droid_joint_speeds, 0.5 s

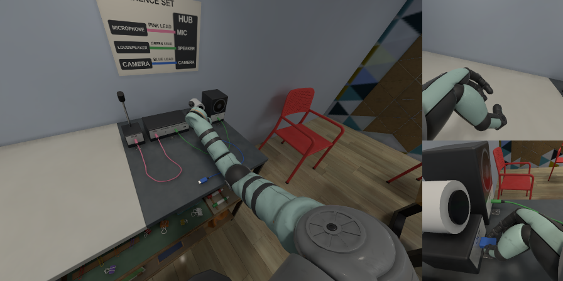R joints 55 23 3 66 10 -97 152, 712 -402 47, 73 -3 -68, -21 -96 -18, 2, tips 7 29 103, 13 51 105, 5 37 53. L joints 6 52 30 127 88 -76 88, 474 357 172, 41 -71 -58, -87 -49 -1, 13, tips 14 -21 90, 14 -58 92, 5 -37 62. Torso joints 186. Base. Head -34 32. Camera 167 -49 493, 59 -47 -66, -55 -83 11

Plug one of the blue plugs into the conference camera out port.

[-0.03, -0.01, 0.02, 0.06, 0.01, -0.03, 0.00, 1.00, -0.005, 0.000, -0.001, 0.000, 0.000, 0.000, 0.000, 0.000, 0.000, 0.00, 0.00, 0.00, 0.00, 0.00, 0.00, 0.00, 0.83, 0.000, 0.000, 0.000, 0.000, 0.000, 0.000, 0.000, 0.000, 0.000, 0.000, 0.000, 0.000, 0.000, 0.00, 0.00]
